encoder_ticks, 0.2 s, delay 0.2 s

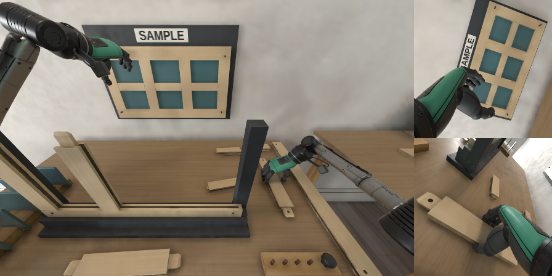R joints 68 39 -55 46 101 -84 -94, 580 -305 758, 0 0 -100, -1 100 0, 49, tips 15 13 124, 21 77 126, 4 77 125, -12 79 121, -28 74 109. L joints 79 45 -29 96 42 -71 -12, 673 295 1194, 62 31 -72, -75 51 -42, 66, tips 15 -6 124, 21 -88 126, 4 -87 126, -12 -88 122, -28 -89 109. Torso joints 206. Base. Head 0 24. Camera 169 0 1273, 83 0 -56, 0 -100 0
2824,2497,1418,2570,3200,1092,976,49,15,13,124,21,77,126,4,77,125,-12,79,121,-28,74,109,2949,2555,1717,3135,2525,1240,1913,66,15,-6,124,21,-88,126,4,-87,126,-12,-88,122,-28,-89,109,206,0,0,2048,2047,2320

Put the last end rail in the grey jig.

2821,2581,1411,2709,3237,1105,1026,33,18,54,113,21,54,119,4,63,121,-12,73,120,-28,72,109,2947,2556,1717,3137,2524,1239,1914,66,15,-6,124,21,-88,126,4,-88,126,-13,-89,122,-27,-89,109,207,0,0,2048,2046,2320
